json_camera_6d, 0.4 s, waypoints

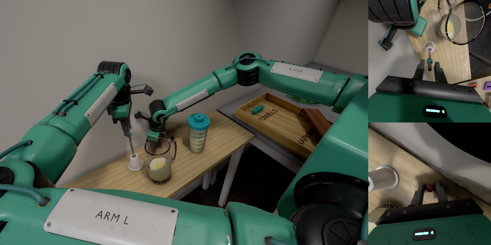R -144 107 847, -22 73 65, 16 -63 76, 32. L -202 24 650, -2 77 64, 13 63 -76, 26. Base. Camera 641, 2 -77 -64
{"right": {"position": [-0.144, 0.107, 0.847], "rotation": [-0.962, -0.273, -0.019, 0.163, -0.627, 0.762], "gripper": 0.032}, "left": {"position": [-0.202, 0.024, 0.650], "rotation": [0.991, -0.071, 0.111, 0.130, 0.632, -0.764], "gripper": 0.026}, "base": [0.000, 0.000, 0.000]}

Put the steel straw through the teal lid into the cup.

{"right": {"position": [-0.143, 0.108, 0.847], "rotation": [-0.962, -0.273, -0.018, 0.164, -0.627, 0.762], "gripper": 0.009}, "left": {"position": [-0.201, 0.027, 0.653], "rotation": [0.991, -0.065, 0.115, 0.130, 0.633, -0.763], "gripper": 0.004}, "base": [0.000, 0.000, 0.000]}
